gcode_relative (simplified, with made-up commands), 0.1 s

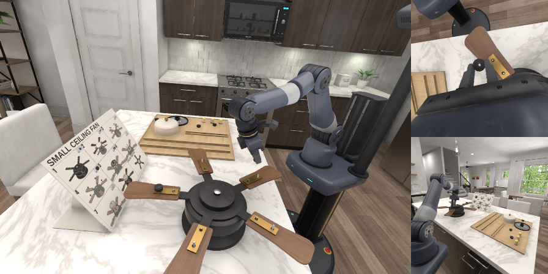R 536 82 194, -44 2 -90, 23 97 -9, 26. Base. Camera 992 588 614, -37 -80 -47, -92 39 7

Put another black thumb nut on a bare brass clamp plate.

G91 G1 X0.7 Y5.4 Z0.4 A0.7 B0.0 C1.6 S15.9
